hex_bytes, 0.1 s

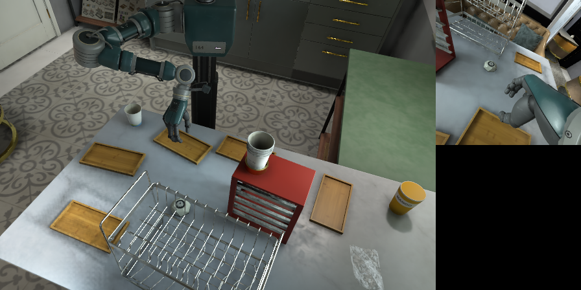R -95 794 802, 19 98 -4, -51 6 -86, 42, tips 15 19 124, 23 76 125, 6 75 125, -10 40 66, -21 39 60. Base. Camera 947, 3 73 69, 100 -5 0

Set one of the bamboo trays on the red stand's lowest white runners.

7027EB8A284F7E281D905800800800800800800800800800800800800800800800800800800
